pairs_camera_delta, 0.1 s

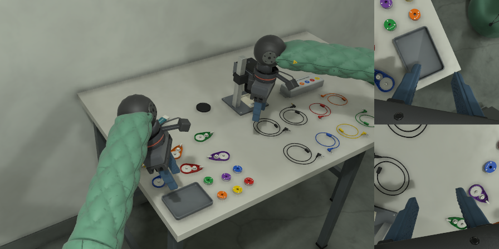R 221 -39 1258, -3 79 61, -40 55 -73, 56. L -34 132 1030, 38 75 54, -8 61 -79, 46. Camera 873, 4 -79 -62

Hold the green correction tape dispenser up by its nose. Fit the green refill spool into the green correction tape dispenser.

R: position x=-26 y=+5 z=+14 rotation rx=-0.5 ry=+17.7 rz=+13.9 | L: position x=+18 y=-2 z=+24 rotation rx=+0.2 ry=-3.6 rz=-7.5
